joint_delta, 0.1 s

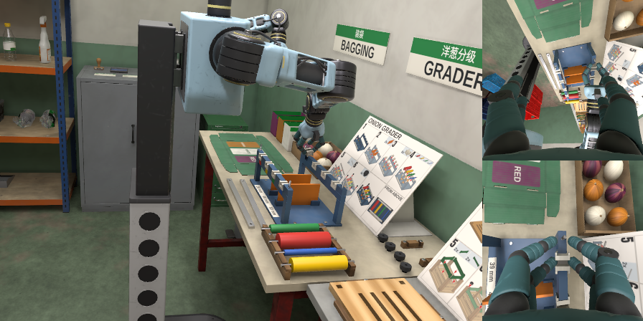R joints 82 -10 -112 68 84 -36 81, 443 226 152, 15 51 -85, 98 1 18, 14, tips 19 -15 131, 19 15 131, -19 16 131, -19 -16 131. L joints 138 101 -122 115 -67 104 12, 334 370 360, -8 -38 -92, 98 -21 0, 112, tips 19 66 131, 19 -66 131, -19 -66 131, -19 66 131. Torso joints 814. Base. Camera -126 -1148 620, 22 91 -35, 98 -20 10

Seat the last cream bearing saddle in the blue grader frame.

R501486498484505480497501t500501500i500500500m500489496r500513495 B500500500
